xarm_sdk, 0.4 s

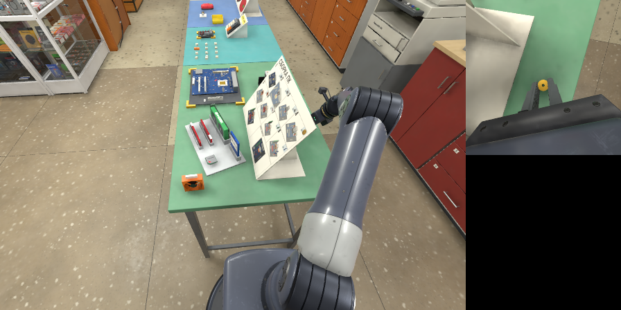R 712 -184 35, 40 30 -86, 60 -80 0, 19. Base. Head 0 52. Camera 17 152 689, 61 0 -79, 0 -100 0
arm.set_servo_cartesian([711.9, -183.9, 34.6, -179.7, -30.2, 36.7])
arm.set_gripper_position(150)
base.move(0.0, 0.0, 0.0)
head.move(-0.1, 52.0)

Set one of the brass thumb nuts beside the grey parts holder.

arm.set_servo_cartesian([661.1, -185.9, 60.1, -179.7, -28.4, 36.6])
arm.set_gripper_position(0)
